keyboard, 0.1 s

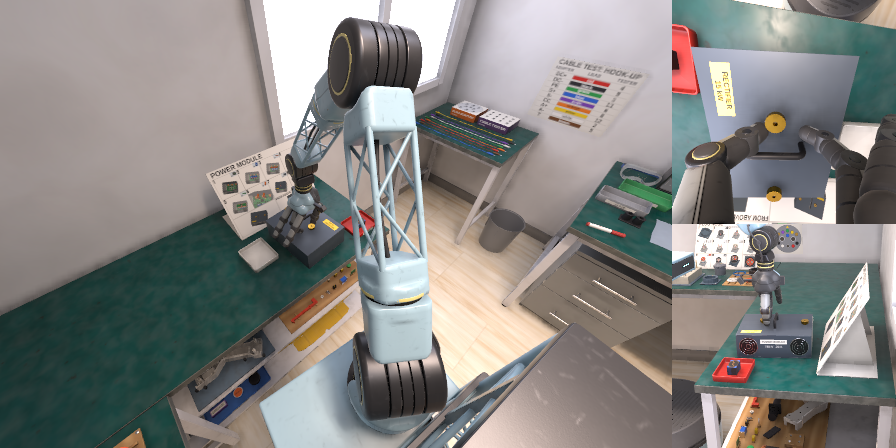R -115 749 707, -2 100 -2, -70 -3 -72, 40, tips 0 -33 175, 30 123 158, 0 31 178, -30 125 157. Camera 862, 0 73 69, 100 0 0

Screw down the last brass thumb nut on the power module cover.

> a3 s2 x1
